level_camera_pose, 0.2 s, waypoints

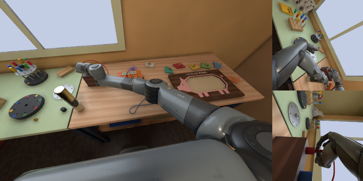R -373 439 526, -27 54 80, -95 -27 -14, 0, tips 14 35 107, 25 56 110, 6 45 63, -14 43 56. L -551 243 114, 48 18 86, 83 -41 -38, 96, tips 17 13 122, 29 -106 123, 6 -107 125, -18 -107 121. Base. Head -9 53. Camera 601, 0 80 60, 100 0 0
R407610382473554580405473486000t500500500i500500500m500500500r500500500 L362561279548518586583459462096t500500500i500500500m500500500r500500500 B500500500 E500500

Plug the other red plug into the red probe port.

R407611382473554580405473486000t506516493i499484490
